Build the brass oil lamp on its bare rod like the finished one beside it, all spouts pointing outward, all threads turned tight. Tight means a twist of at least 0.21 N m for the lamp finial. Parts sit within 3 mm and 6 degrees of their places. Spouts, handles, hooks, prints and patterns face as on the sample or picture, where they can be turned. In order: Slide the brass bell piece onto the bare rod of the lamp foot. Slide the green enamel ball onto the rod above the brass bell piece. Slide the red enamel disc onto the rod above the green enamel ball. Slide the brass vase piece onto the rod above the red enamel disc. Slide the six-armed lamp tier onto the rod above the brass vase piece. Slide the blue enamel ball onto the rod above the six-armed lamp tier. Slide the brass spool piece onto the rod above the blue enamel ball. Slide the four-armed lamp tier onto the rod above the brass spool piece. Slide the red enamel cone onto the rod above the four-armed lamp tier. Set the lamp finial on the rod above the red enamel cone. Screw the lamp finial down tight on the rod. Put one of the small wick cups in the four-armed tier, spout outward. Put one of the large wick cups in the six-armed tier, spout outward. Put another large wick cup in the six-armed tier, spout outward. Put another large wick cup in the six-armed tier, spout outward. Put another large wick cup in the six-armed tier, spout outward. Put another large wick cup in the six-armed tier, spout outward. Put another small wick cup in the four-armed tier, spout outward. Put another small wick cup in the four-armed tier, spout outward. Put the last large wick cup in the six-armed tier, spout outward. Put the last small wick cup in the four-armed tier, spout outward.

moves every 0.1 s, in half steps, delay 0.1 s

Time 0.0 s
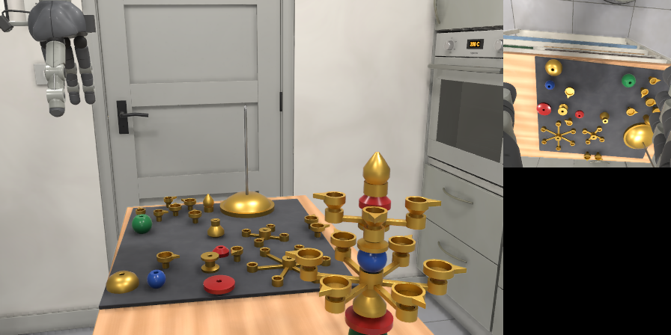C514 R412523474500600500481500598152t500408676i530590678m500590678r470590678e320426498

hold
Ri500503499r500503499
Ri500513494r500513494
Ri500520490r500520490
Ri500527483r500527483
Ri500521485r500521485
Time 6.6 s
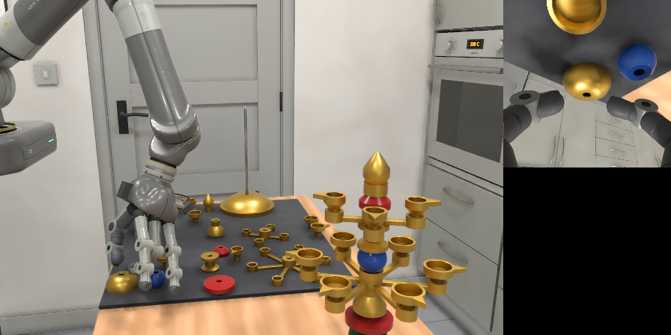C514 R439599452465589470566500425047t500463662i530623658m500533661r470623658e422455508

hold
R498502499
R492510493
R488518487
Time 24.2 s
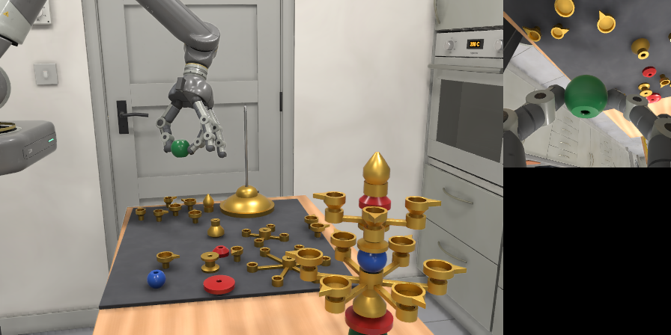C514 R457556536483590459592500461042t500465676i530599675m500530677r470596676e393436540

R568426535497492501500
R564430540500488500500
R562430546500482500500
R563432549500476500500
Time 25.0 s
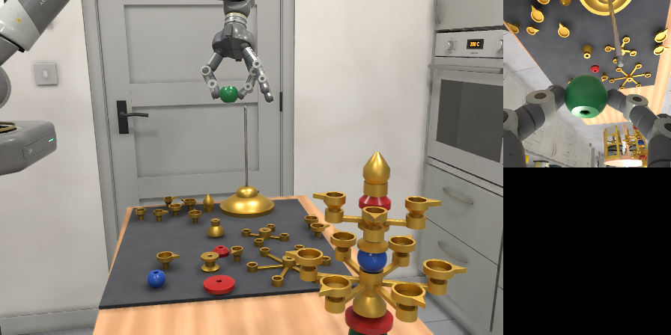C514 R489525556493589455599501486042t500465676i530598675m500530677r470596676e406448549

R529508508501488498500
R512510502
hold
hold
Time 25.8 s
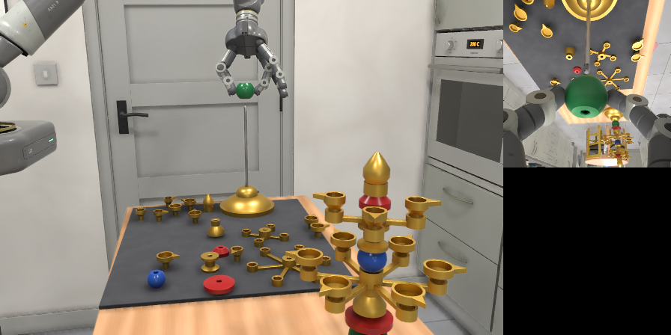C514 R495526558497589455600500493042t500465676i530598675m500530677r470596676e408451550

R499524497
R500520500
R500524500
R500534500
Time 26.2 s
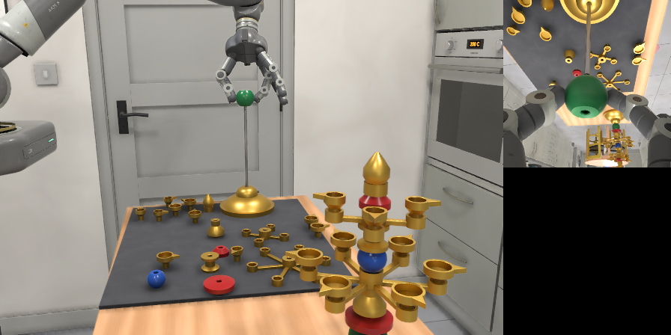C514 R495531558497589455600500493042t500465676i530598675m500530677r470596676e409452550

R500554500
R500572500
R500588500
R500596500
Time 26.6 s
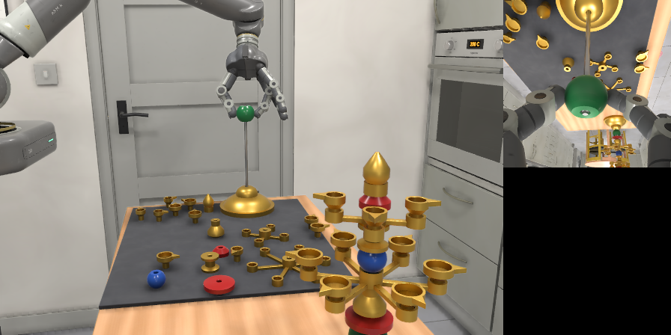C514 R495545558497589455600500493042t500465676i530598675m500530677r470596676e412455551

R500600500
R500600500
R498598499
R500592500
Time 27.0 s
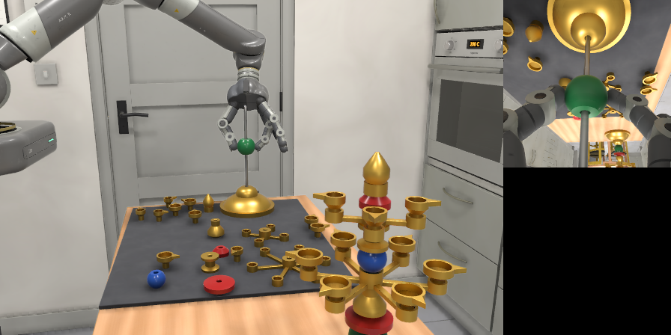C514 R495568557497589454600500493042t500465676i530598675m500530677r470596676e417463554

R499574502
R500554500
R500532500
R498518499
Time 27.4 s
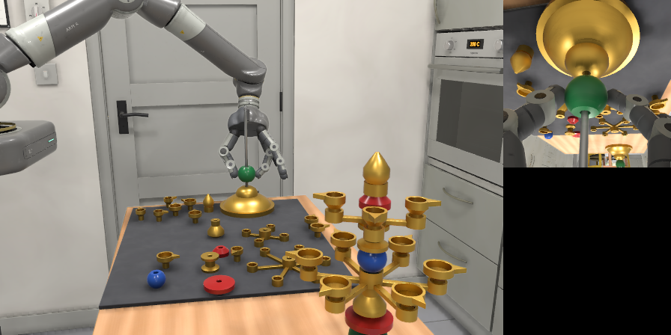C514 R496582558497589454600500493042t500465676i530598675m500530677r470596676e420469556

R500506500
hold
hold
R498502499t500512498i500500499m500483496r500501500
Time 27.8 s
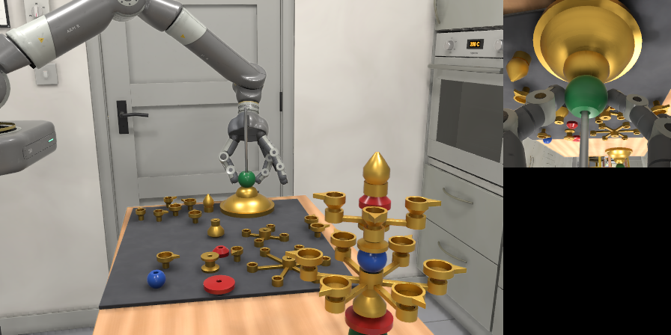C514 R495585557497589455600500493042t500465676i530598675m500530677r470596676e421470556

Rt500498503i500508496m500501503r500509496
Rt500469507i500516490m500524506r500517491
R500502500t500450502i500522485m500550502r500516490
Rt500449497i500518487m500553497r500516489
Ri500512490r500513490
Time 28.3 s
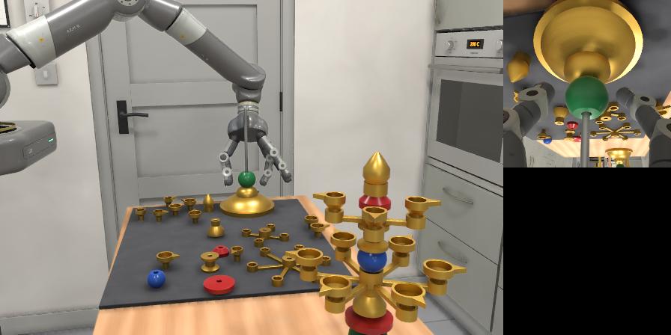C514 R495585557497589455600500493091t500441682i530613666m500555684r470610668e421470556

Rt500484495m500516496r500510492
Rt500494497i500502498
Rm500502499r500503497
R500492506
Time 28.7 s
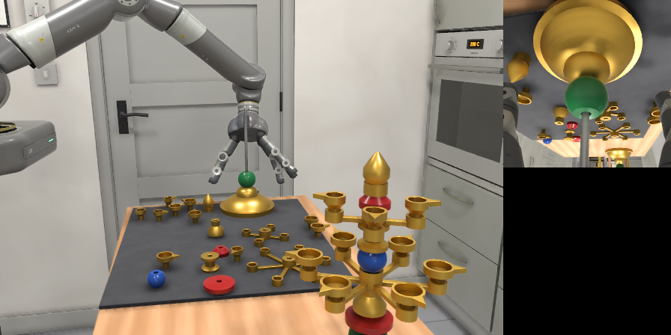C514 R495585558497589455600500493152t500409677i530624657m500591678r470624658e421470556

R501478522
R501464543t500508500m500492500
R505452563500502500500t500512500m500488500
R505436544500508500500t500511500m500489500
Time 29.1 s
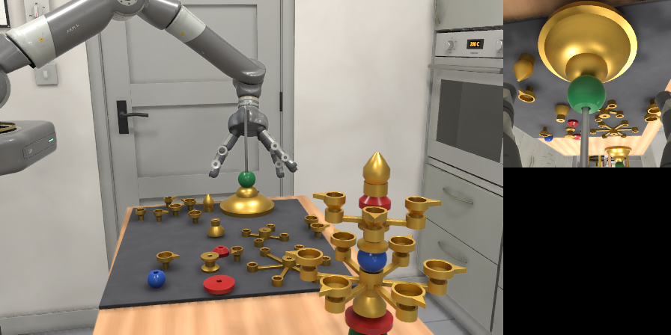C514 R496579564497589455600500493150t500412677i530625657m500585679r470622660e419470559

R500422494500514500500t500509499m500489499
R498416448500516500500t500507499m500489499e490456464
R496420424499518502500t500507500m500489500
R497432416499518502500t500506500m500487500
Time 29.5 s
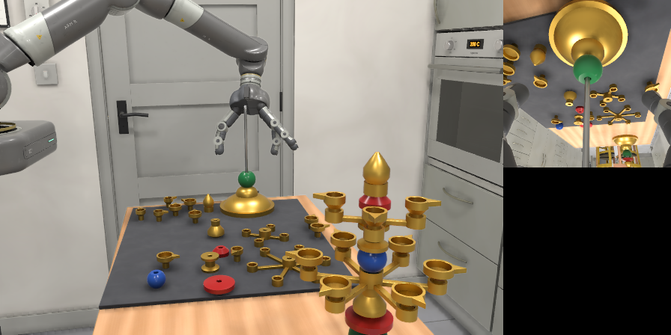C514 R496562561493589456599499483123t500424676i530625657m500570678r470621660e417462553

R496444411499518502500t500507500m500487501
R495456402499520502500t500508499m500488500
R498472395500524500500t500508499m500488500
R498492395500526500500t500508500m500488498
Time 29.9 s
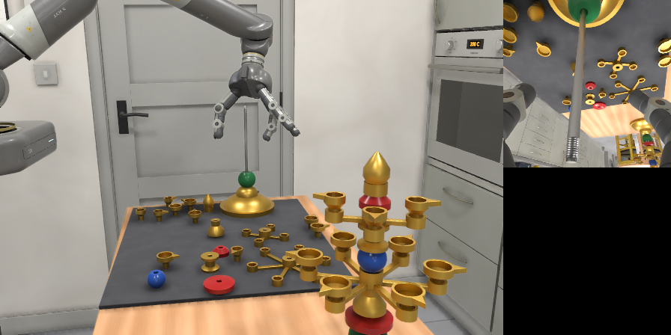C514 R495551541486589457595500469099t500432676i530625657m500555678r470621660e415455543

R498514395499526502500t500509500m500488492
R499532397497524501500t500510500m500488486
R498544401498522499500t500510500m500495493
R496546405500518500500t500510500m500497494
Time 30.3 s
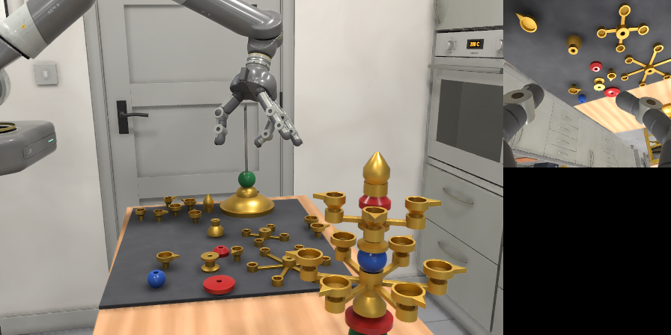C514 R494555518478589461587500451073t500442676i530625657m500538668r470621660e419456535

R495550404500512500500t500510497
R495550404500508500500t500512490
R492548405t500512486
R490546405t500507498i500498502m500494498r500502498
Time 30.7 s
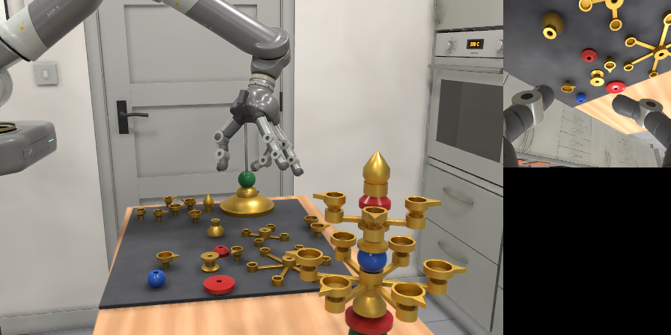C514 R493566497473589463582501443058t500456670i530625657m500537664r470621660e424459527

R490546405t500498503i500501500m500500499r500503497
R490548405499498497500t500500497m500501500
R488550406499496497500t500504496i500499501m500497499r500503497
R487552408501494498500t500509496i500495504m500488496r500499500
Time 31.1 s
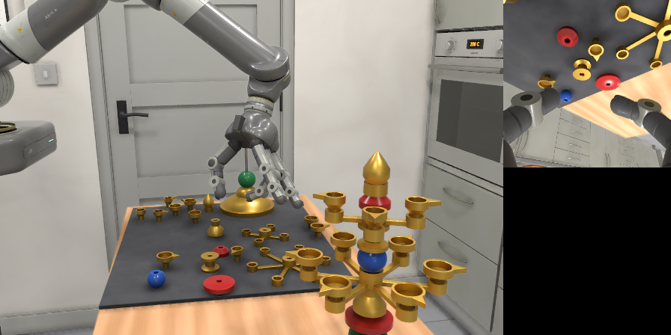C514 R490577476474589462583500444052t500460666i530625657m500536663r470621661e427462518

R485552412501492498500t500500497i500501499m500502501r500504496
R483558417500492500500t500497498i500504496m500506502r500505496
R483564425498492499500t500496498i500505496r500509492
R485558441499492497500i500505496r500505496
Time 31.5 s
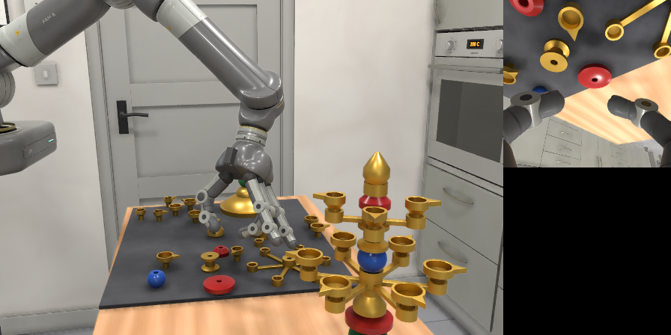C514 R487590456476589462586501448049t500463662i530622660m500535664r470620661e431468509

R488544462501492498500i500503497r500504496
R494526483i500501499r500502498
R497510497i500502498
hold
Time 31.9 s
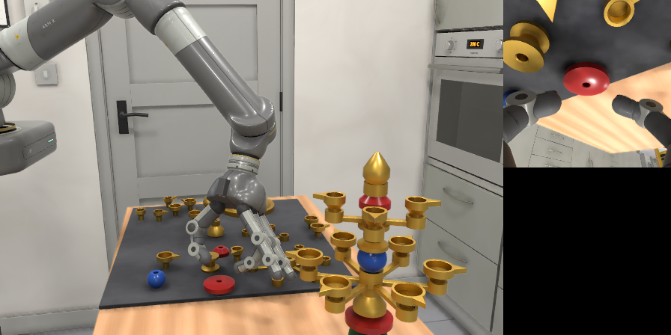C514 R485598449478589461588500452052t500461662i530623659m500537664r470624657e432471506

R500500500
hold
R498506495
R492514486
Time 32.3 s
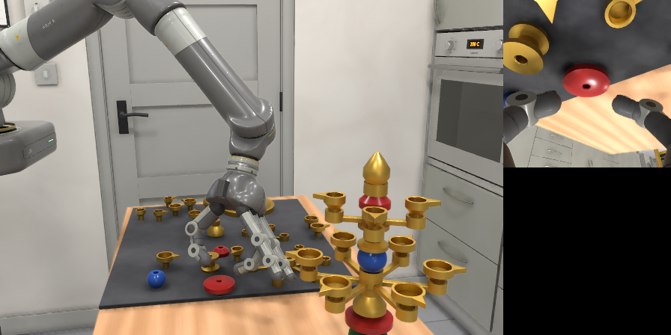C514 R485598449478589461588500452052t500461662i530623658m500537664r470624657e433471506

R491520484
R494522487
R496518494
R498516499
